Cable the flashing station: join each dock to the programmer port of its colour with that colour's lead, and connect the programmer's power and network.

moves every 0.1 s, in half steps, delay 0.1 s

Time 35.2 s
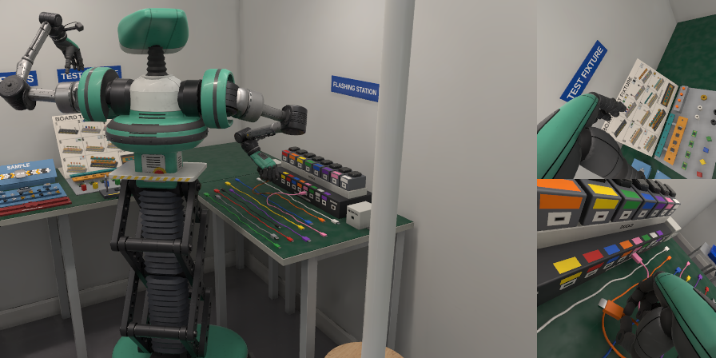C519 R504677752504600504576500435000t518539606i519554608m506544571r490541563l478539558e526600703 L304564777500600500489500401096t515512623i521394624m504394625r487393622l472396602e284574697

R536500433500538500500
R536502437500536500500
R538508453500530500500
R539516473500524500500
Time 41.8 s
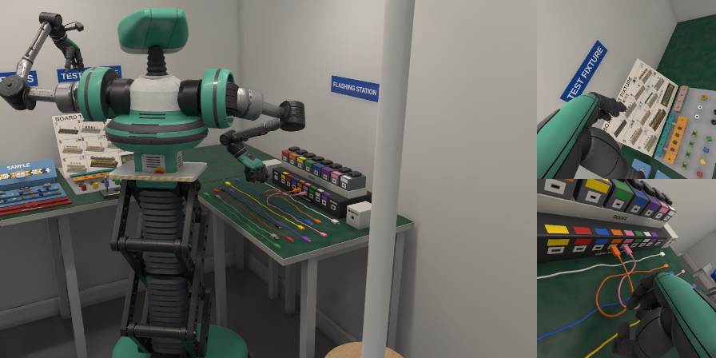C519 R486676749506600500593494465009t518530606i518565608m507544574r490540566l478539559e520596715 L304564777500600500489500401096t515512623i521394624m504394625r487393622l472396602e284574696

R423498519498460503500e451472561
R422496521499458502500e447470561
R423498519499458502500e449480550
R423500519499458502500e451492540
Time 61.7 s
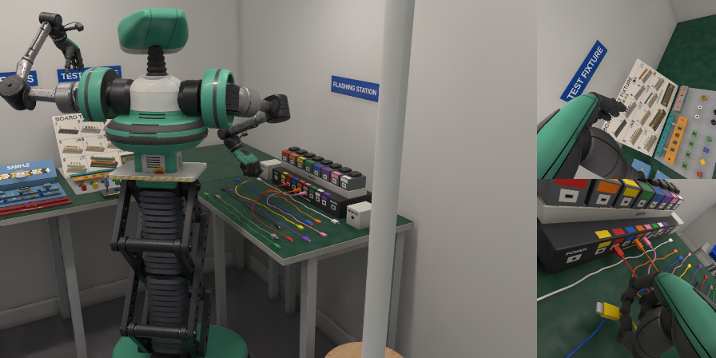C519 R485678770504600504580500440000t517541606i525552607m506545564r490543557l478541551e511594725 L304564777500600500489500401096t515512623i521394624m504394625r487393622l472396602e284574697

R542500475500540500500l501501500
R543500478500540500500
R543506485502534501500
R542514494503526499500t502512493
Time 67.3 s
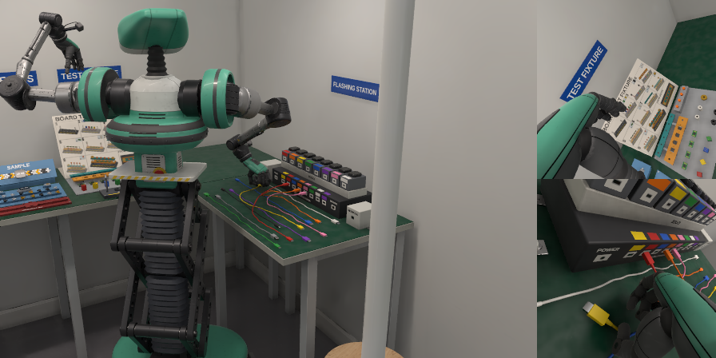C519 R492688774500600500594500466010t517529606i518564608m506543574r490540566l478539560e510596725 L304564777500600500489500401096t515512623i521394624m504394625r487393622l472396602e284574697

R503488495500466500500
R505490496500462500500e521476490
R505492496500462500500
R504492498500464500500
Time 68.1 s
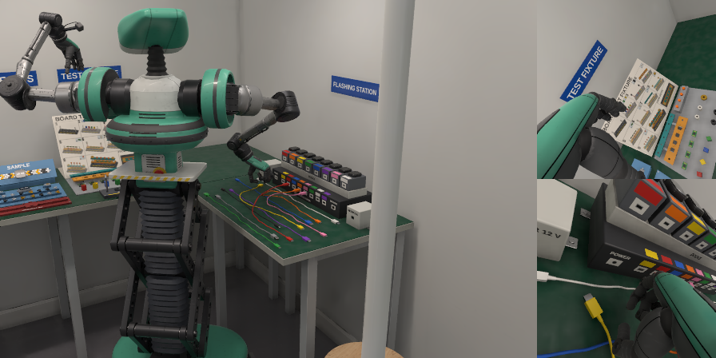C519 R493685773500600500600500505010t517529606i518564608m506543574r490540566l478539560e517591721 L305564777500600500489500401096t515512623i521394624m504394625r487393622l472396602e284574696

hold
hold
R499502502500508500500t500501500
R497506505500516500500
R495510511500526500500
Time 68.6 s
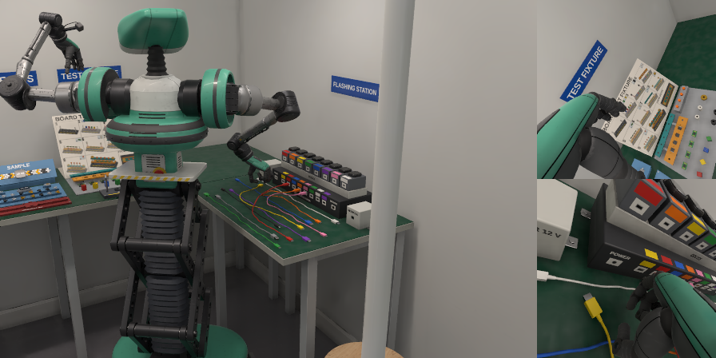C519 R493686773500600500600500500009t517529606i518564608m506543574r490540566l478539560e516591722 L305564777500600500489500401096t515512623i521394624m504394625r487393622l472396602e284574696

R493510515500532500500
R492510516500536500500
R493512515500536500500
R493512515500538500500
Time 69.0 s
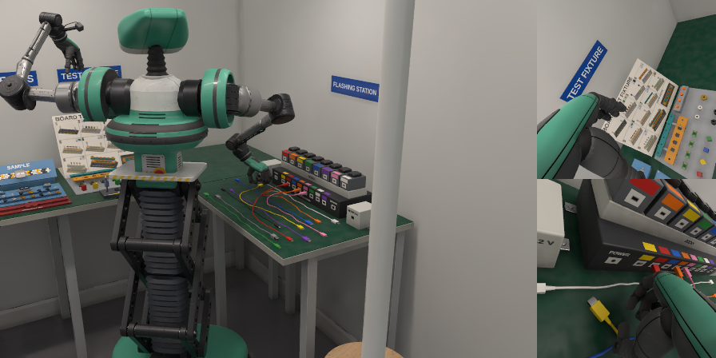C519 R491688776500600500598500479009t517530606i518564608m506543574r490540566l478539560e510595725 L304564777500600500489500401096t515512623i521394624m504394625r487393622l472396602e284574696

R494512513500536500500
R495514511500528500500
R496518507500518500500
R498518503500510500500
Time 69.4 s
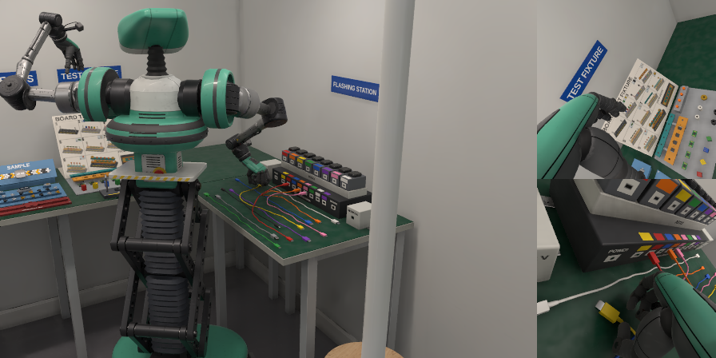C519 R490691778500600500591500458009t517530606i518564608m506543574r490540566l478539560e504599728 L304564777500600500489500401096t515512623i521394624m504394625r487393622l472396602e284574696

R499514502
hold
R500504500
hold
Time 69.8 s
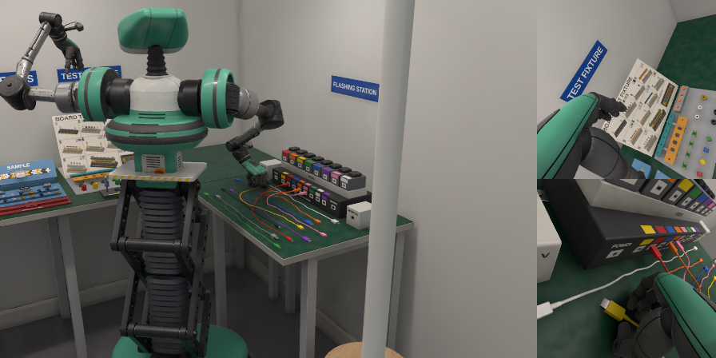C519 R490693779500600500589500455009t517530606i518564607m506543574r490540566l478539560e503600728 L304564777500600500489500401096t515512623i521394624m504394625r487393622l472396602e284574696

Ri500499501
Rt500502500i500498501
Rt500504500i500496501
hold
Rt500503500i500495500
Rt500502500
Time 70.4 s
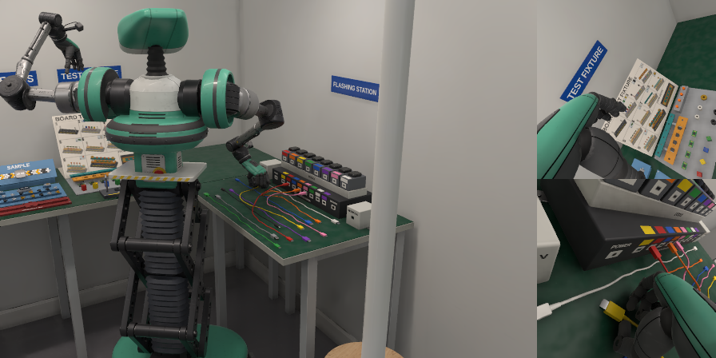C519 R491693778500600500589500455004t517533606i518562607m506543574r490540566l478539560e503600728 L305564777500600500489500401096t515512623i521394624m504394625r487393622l472396602e284574696

Ri500495500
Rt500502500
Rt500502500i500496500
Rt500502500i500496500
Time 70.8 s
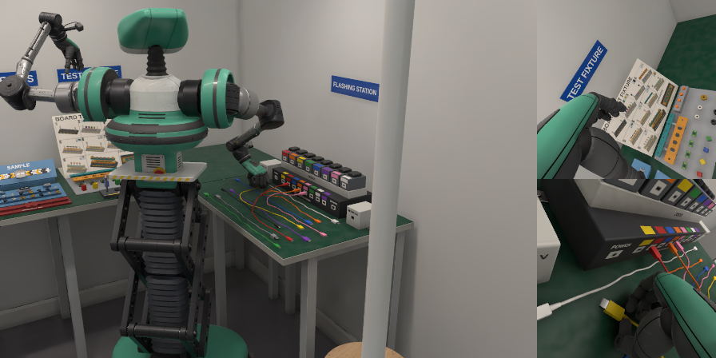C519 R490693778501600500589500455001t517536606i518560607m506543574r490540566l478539560e503600728 L304564777500600500489500401096t515512623i521394624m504394625r487393622l472396602e284574696

Rt500502500i500496500
Rt500502500i500496500
Rt500502500i500495500
Rt500502500
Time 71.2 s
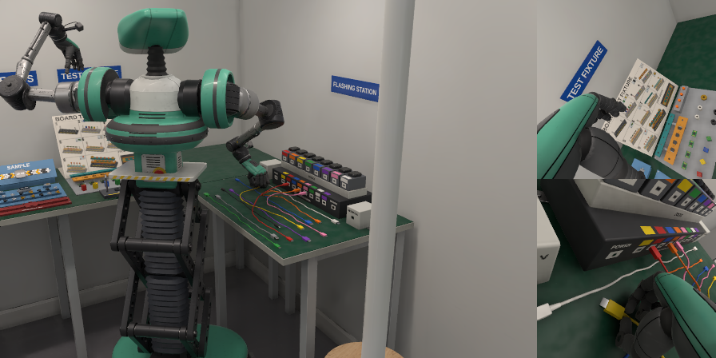C519 R490693778501600500589500455000t517537606i518558607m506543574r490540566l478539560e503600728 L304564777500600500489500401096t515512623i521394624m504394625r487393622l472396602e284574696

Rt500502500i500495500
Rt500503500
Rt500499500i500499500
Rt502509494i502491495m500501499r500500499l501500499
Rt503517488i504483489m500500497r500500497l501500497
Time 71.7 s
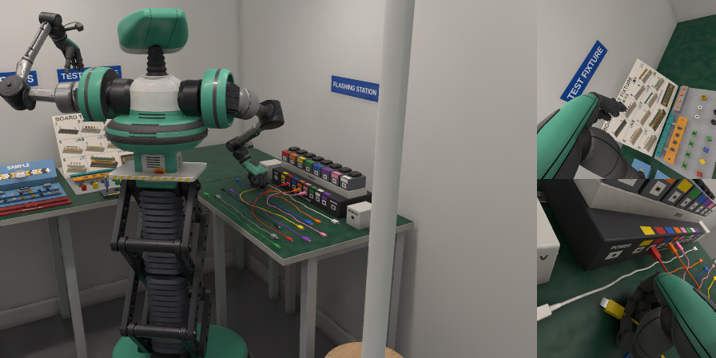C519 R491692778500600500589500455000t517539607i519556608m506543574r490540566l478539560e503600728 L304564777500600500489500401096t515512623i521394624m504394625r487393622l472396602e284574696

Rt504523483i505479484m500500497
Rt503519487i504481487m500500497r500500497l501500497
Rt502516490i503484490m500500497r500500497l501501497
Ri503485491m500500497
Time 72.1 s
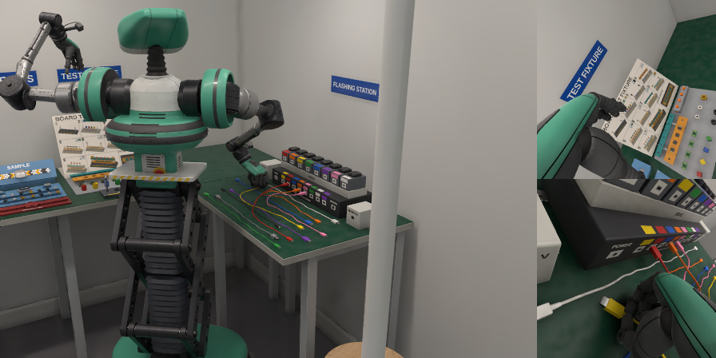C519 R490693779500600500589500455000t518541605i519554606m506543570r490540562l479539556e503600728 L304564777500600500489500401096t515512623i521394624m504394625r487393622l472396602e284574696

Rt502513493i503487493m500500497r500500497l500501498
Rt502510494i502489494m500500497r500501498
R498498499t501507496i502492496m500501499
R498492499t501504498i501495498m500500501r500501500l500500501
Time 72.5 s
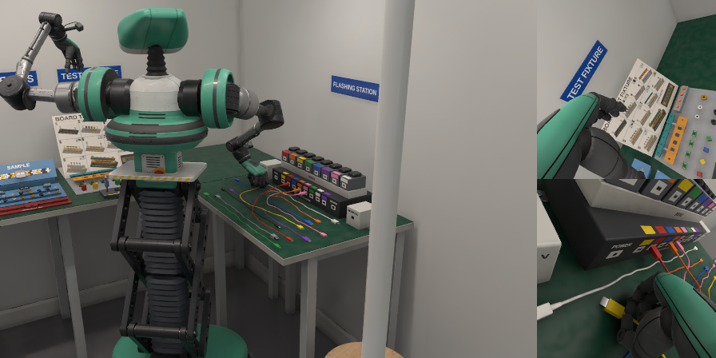C519 R490693779500600500589500455000t518541605i519554607m507544566r490541559l479540554e503600728 L304564777500600500489500401096t515512623i521394624m504394625r487393622l472396602e284574696

R500478500500506500500t500502499i500497499m500500502r500500502l500500502
R501462498501514498500t500503498i499496498m500500503
R502448497504524498500r500500502
R503442492504530498500t501503498l501500501
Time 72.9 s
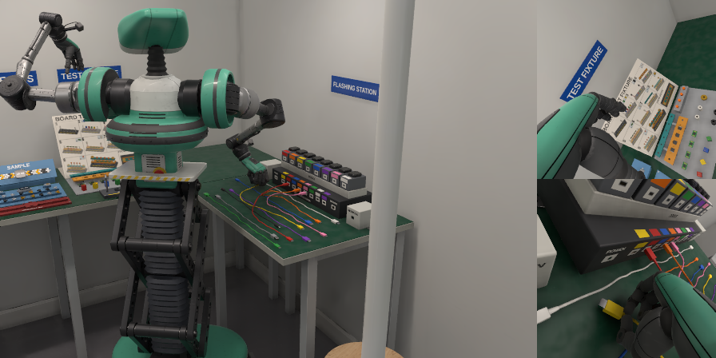C519 R490687778501600501586500450000t517540606i519554608m507544569r490541561l478540555e505597728 L304564777500600500489500401096t515512623i521394624m504394625r487393622l472396602e284574696

R509450479504536498500m500500501r500500501
R513466465502540497500
R520482451502542497500
R524492444502540497500
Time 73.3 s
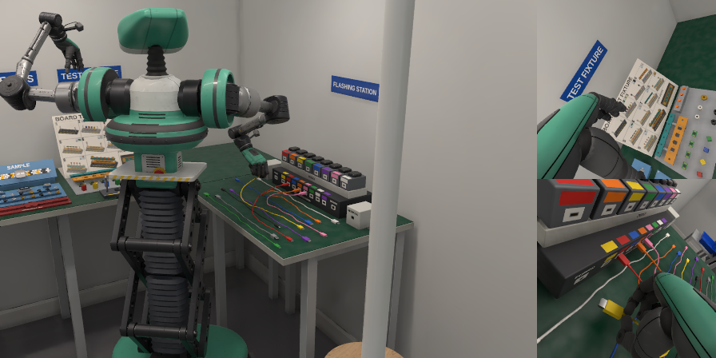C519 R493678772504600503568500427000t518539606i519554608m507544570r490541562l479540556e511595725 L304564777500600500489500401096t515512623i521394624m504394625r487393622l472396602e284574696

R530504450502534497500
R533512467501526498500
R536522488500516500500
R536526507500508500500
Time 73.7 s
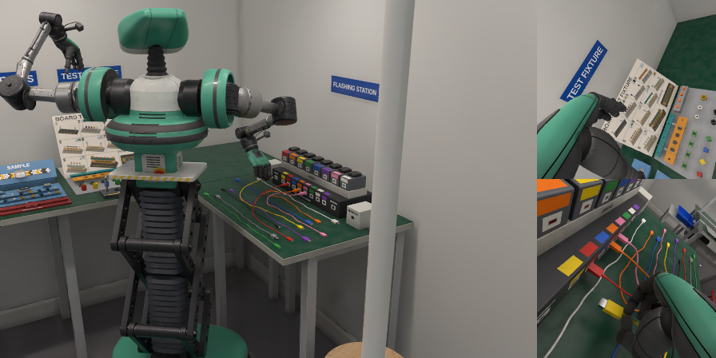C519 R499680765506600504553500415000t518540606i519554608m507544570r490541562l479540556e516596720 L305564777500600500489500401096t515512623i521394624m504394625r487393622l472396602e284574696

R529524514
R518518512
R511508505
hold
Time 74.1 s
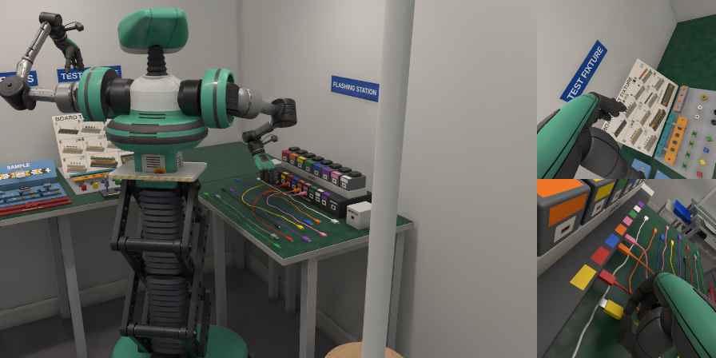C519 R504684767506600503552500414000t518539606i519554608m507544570r490541562l479540556e515597720 L304564777500600500489500401096t515512623i521394624m504394625r487393622l472396602e284574696

hold
hold
R504502505498502496500
R508502510494502494500
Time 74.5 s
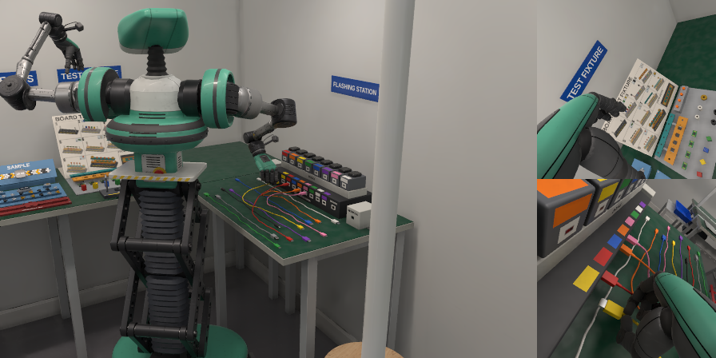C519 R504684767507600502551498414000t518539606i519554608m507544570r490541562l479540556e514597720 L305564777500600500489500401096t515512623i521394624m504394625r487393622l472396602e284574696

R511502512492504490500
R514500511492504490500
R512500510494502494500
R512500508
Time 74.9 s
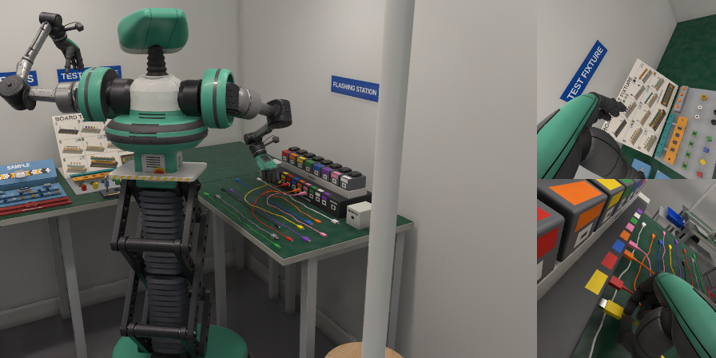C519 R507685769512599497549492413000t518539606i519554608m507544570r490541562l479540556e510599724 L304564777500600500489500401096t515512623i521394624m504394625r487393622l472396602e284574696

R509500504
R507500504
R507500504
Rt501505498i501495498
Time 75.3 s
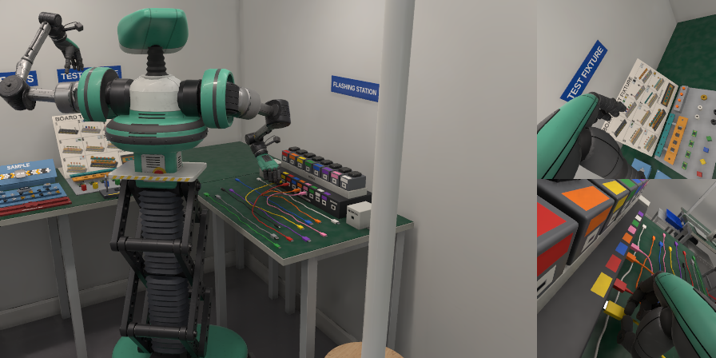C519 R508685770512599497549491413000t517540606i519554608m507544570r490541562l479540556e509599724 L304564777500600500489500401096t515512623i521394624m504394625r487393622l472396602e284574696

hold
Rt501506497i501494496
hold
R502498501t502507496i502492495m500500499r500500499
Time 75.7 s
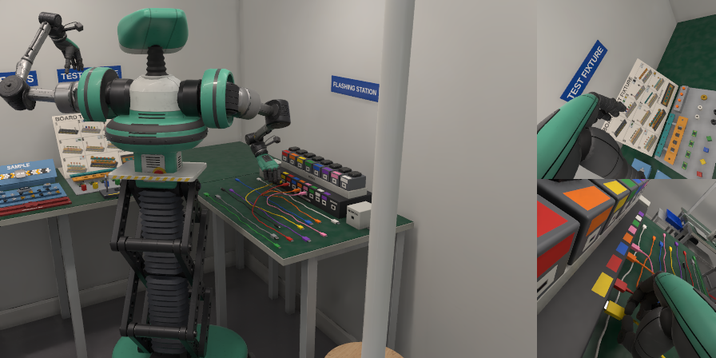C519 R508685770512599497549491413000t516540606i519555608m507544570r490541562l479540556e509599724 L304564777500600500489500401096t515512623i521394624m504394625r487393622l472396602e284574696

R498498499
R497498498t502509495i502491495l500500499
R498498496
R501498498t501510494i500490494m500500499r500500499
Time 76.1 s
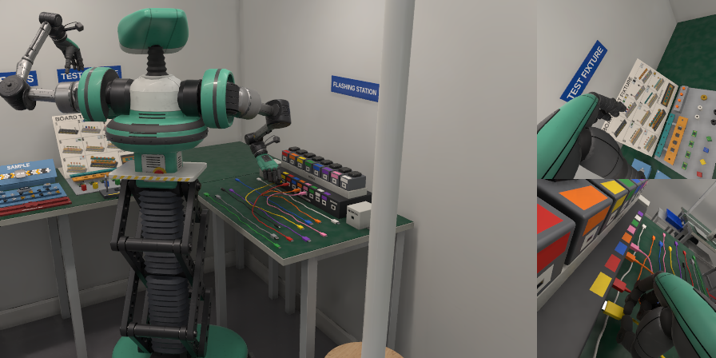C519 R507685769512599497549492413000t518540606i521554608m507544569r490541561l479540555e510599724 L305564777500600500489500401096t515512623i521394624m504394625r487393622l472396602e284574696

R504496500m500500497r500501497l500501498
R508498503t502511494i499490494
R508498505t502512493m500500497r500501497l500501498
Rt503513492i499489493m500501498l500501498
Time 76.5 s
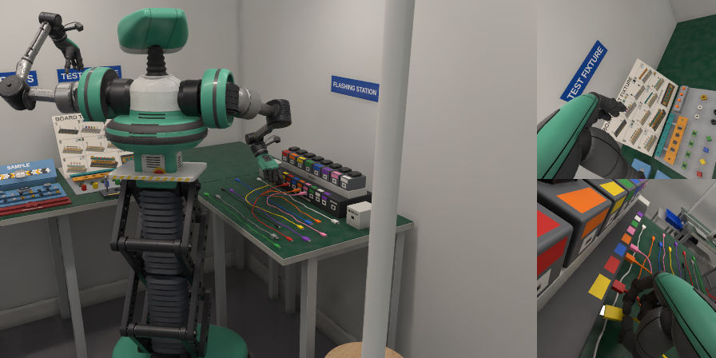C519 R508684769512599497549492413000t515540606i519554608m507544566r490542558l478541553e510598724 L304564777500600500489500401096t515512623i521394624m504394625r487393622l472396602e284574696

Rt504511494i502490494l500500499
Rt503508496i501493496
Rt503504498i501496498m500500502r500499502l501499502
Rm500499503r500499503l501499503
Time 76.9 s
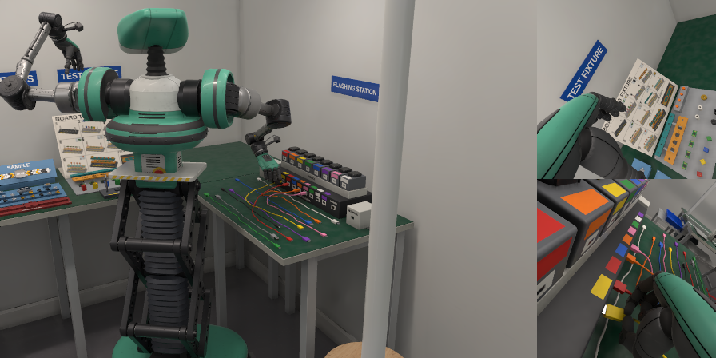C519 R508684769512599497549492413000t515540606i519554608m507544566r490542559l479541553e510598724 L304564777500600500489500401096t515512623i521394624m504394625r487393622l472396602e284574696

R500500500i501496498m500499504r500499504
R495500497t503505497i500495497l500499502
R488500492m500500502
R483500489t502506497i501494497
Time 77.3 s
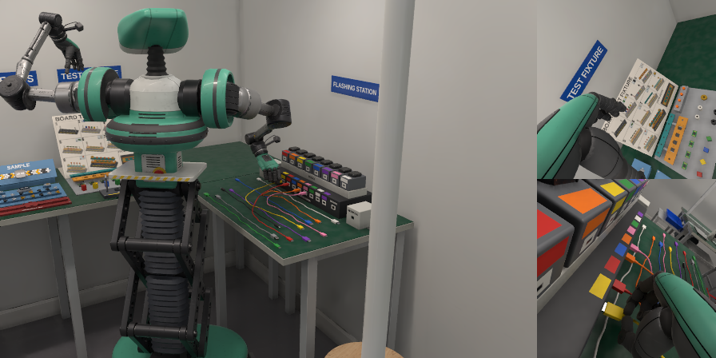C519 R507684769512599497549492413000t516540606i519554608m507543569r490541562l479540556e510598724 L305564777500600500489500401096t515512623i521394624m504394625r487393622l472396602e284574696

R483500489t502507496i501493496m500500499r499500499l500501499
R487498491t502508496r499501498
Ri502492495m500500498l500501498
Rt502509495m500501498r500501498
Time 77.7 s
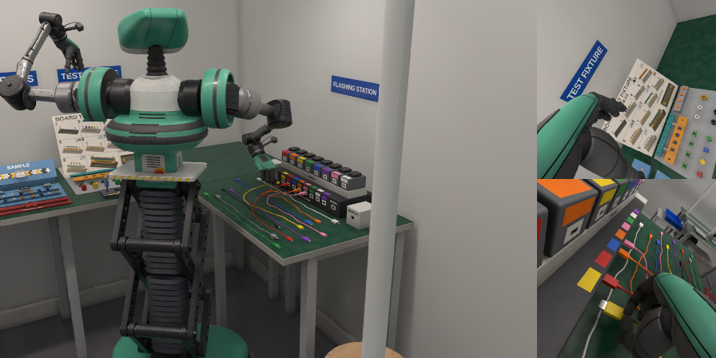C519 R504684767512599497549492413000t517540607i520554608m507544568r490542560l478541554e511598723 L304564777500600500489500401096t515512623i521394624m504394625r487393622l472396602e284574696

R500500500
Rt502510494i501490494m500501498r500501498l501500498
hold
Rt502512493i501489493m500500498r500500498l500501498
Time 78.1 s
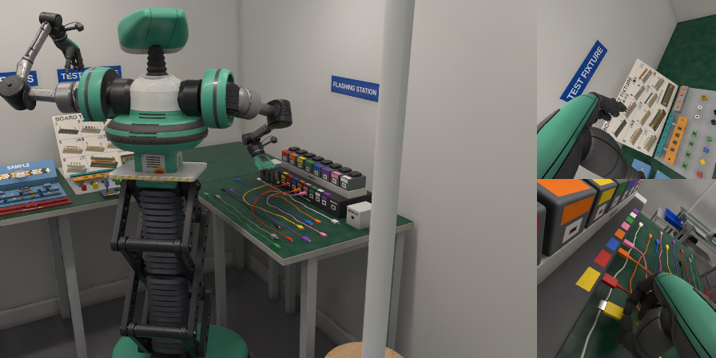C519 R504684767512599497549492413000t516540606i519554608m507545566r490543558l479541553e511598723 L305564777500600500489500401096t515512623i521394624m504394625r487393622l472396602e284574696

hold
R503500502503500499500
R508500505506500502500m500500498r500501499
R513498506509500504500
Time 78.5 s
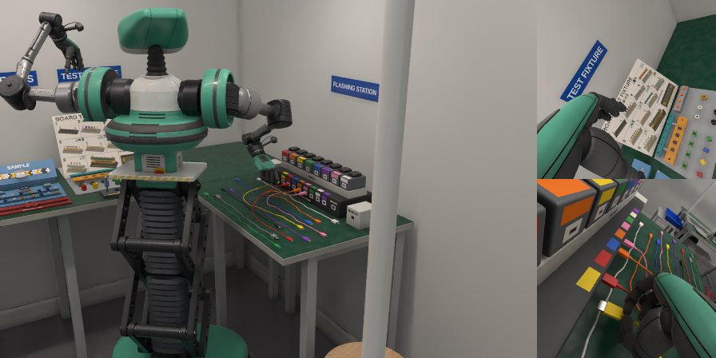C519 R505684768512599499549493413000t517540607i521554608m507545564r490542557l478542551e511598723 L304564777500600500489500401096t515512623i521394624m504394625r487393622l472396602e284574696

R515498507509500504500
R515498507508500503500
R512500508
R510500507
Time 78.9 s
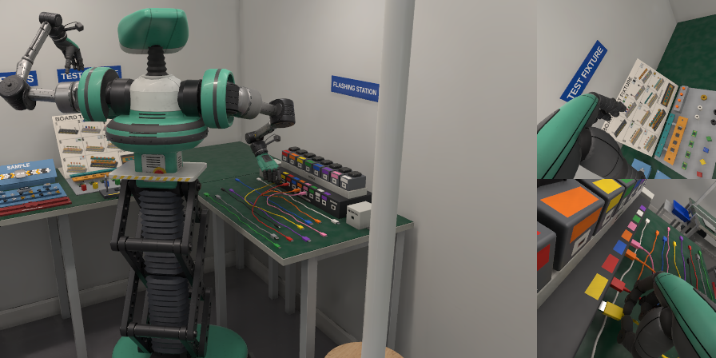C519 R507684769510599504549499413000t516540607i521554608m507545563r490543556l478542551e514597721 L304564777500600500489500401096t515512623i521394624m504394625r487393622l472396602e284574696

R508500505i501488492
R509498504t503515490i501486490
R509500504t504517489i502484489
Rt505518488i504483487
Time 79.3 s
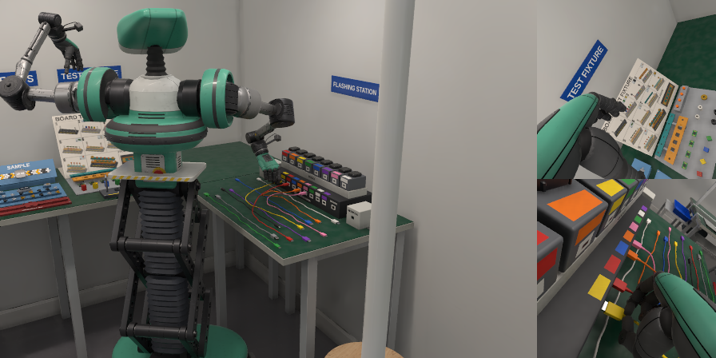C519 R508684770510599504550499413000t515540606i519554609m507545563r490543556l478542551e513597721 L304564777500600500489500401096t515512623i521394624m504394625r487393622l472396602e284574696

Rt505519488i504482487
Rt505519487i504482486m500500501
R506500502i504481486
R503500499t506520486i505480485
R500500496
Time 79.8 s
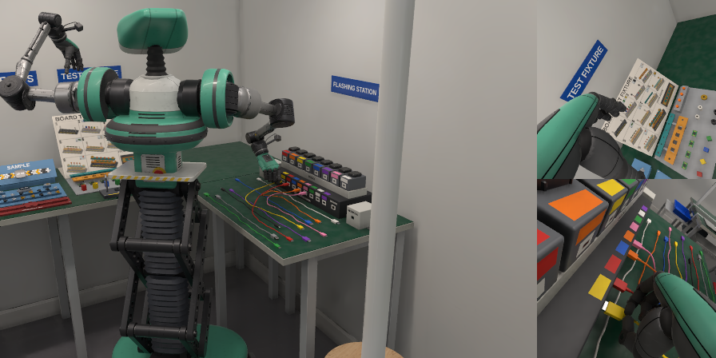C519 R508684770510599505550499413000t515540606i519554609m507545563r490543556l478542551e513597721 L304564777500600500489500401096t515512623i521394624m504394625r487393622l472396602e284574696

R500502493t506521485i505480484
R502504494t505520486i505481485
R504502498t505518489i504483488m500500499
R506500502
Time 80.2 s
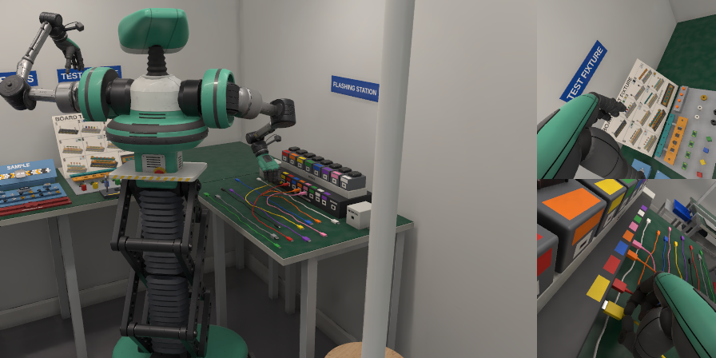C519 R508685769510599504549499413000t516540606i519554609m507545563r490543556l478542551e514597721 L305564777500600500489500401096t515512623i521394624m504394625r487393622l472396602e284574697

R508500503t505518488i504483487
R509500504t505520486i505480485
Rt505522484i505479483
Rt506524482i506478481
